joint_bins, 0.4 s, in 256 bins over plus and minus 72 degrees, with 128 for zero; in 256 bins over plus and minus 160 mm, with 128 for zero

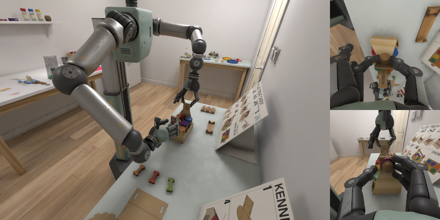R joints -28 66 -8 83 -39 73 96, 349 -367 137, 36 93 -1, 93 -36 9, 40, tips 0 -27 145, 23 25 146, 0 31 147, -23 25 146. L joints 85 -4 -100 85 -66 1 -21, 423 -170 147, -8 -24 -97, 94 -33 0, 18, tips 0 18 144, 23 -78 145, 0 -17 146, -23 -77 145. Torso joints 822. Base. Camera 421 -958 566, -15 85 -51, 98 18 2

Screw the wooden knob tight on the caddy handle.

128 133 115 129 162 132 70 71 128 128 128 128 128 128 128 124 127 128 128 128 128 128 128 128 128 128 128 6 128 128 128 128 128 128 128 128 128 128 128 128 128 128 128 128
